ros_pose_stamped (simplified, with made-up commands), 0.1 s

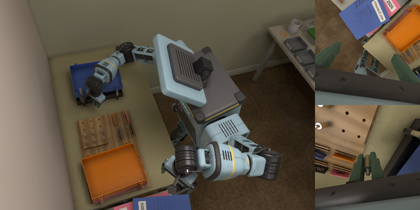R 475 -343 143, 1 0 -100, 45 -89 1, 14. L 358 371 569, 1 -1 -100, 45 -89 1, 110. Base. Camera 649 627 1611, -29 -47 -83, -91 42 8
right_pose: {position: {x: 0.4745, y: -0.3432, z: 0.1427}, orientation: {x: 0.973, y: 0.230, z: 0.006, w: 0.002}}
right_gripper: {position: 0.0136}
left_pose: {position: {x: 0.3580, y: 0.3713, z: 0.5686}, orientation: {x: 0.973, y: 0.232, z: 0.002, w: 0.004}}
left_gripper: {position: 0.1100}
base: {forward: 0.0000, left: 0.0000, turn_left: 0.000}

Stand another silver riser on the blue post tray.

right_pose: {position: {x: 0.4313, y: -0.3678, z: 0.1623}, orientation: {x: 0.977, y: 0.214, z: 0.002, w: 0.000}}
right_gripper: {position: 0.0000}
left_pose: {position: {x: 0.3578, y: 0.3709, z: 0.5685}, orientation: {x: 0.973, y: 0.232, z: 0.002, w: 0.003}}
base: {forward: 0.0000, left: 0.0001, turn_left: 0.000}
